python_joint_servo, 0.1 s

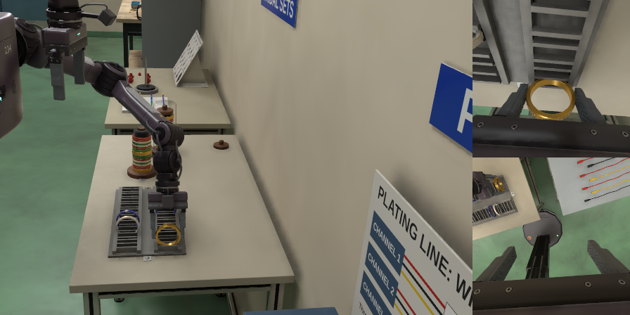R joints -15 146 60 118 -80 60 163, 348 -142 548, 0 0 -100, 0 -100 0, 110. L joints 54 41 -83 79 -51 -4 39, 502 137 46, 8 -40 -91, 98 21 0, 70. Torso joints 922. Base. Camera 736 -1193 858, -4 92 -39, 100 6 5
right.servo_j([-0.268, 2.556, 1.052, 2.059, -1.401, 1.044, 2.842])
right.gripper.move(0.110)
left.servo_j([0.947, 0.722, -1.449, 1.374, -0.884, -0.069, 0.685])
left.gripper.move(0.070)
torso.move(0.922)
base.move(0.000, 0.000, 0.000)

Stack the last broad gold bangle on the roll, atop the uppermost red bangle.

right.servo_j([-0.267, 2.555, 1.052, 2.060, -1.401, 1.044, 2.843])
left.servo_j([1.007, 0.763, -1.431, 1.488, -0.974, -0.123, 0.731])
left.gripper.move(0.062)
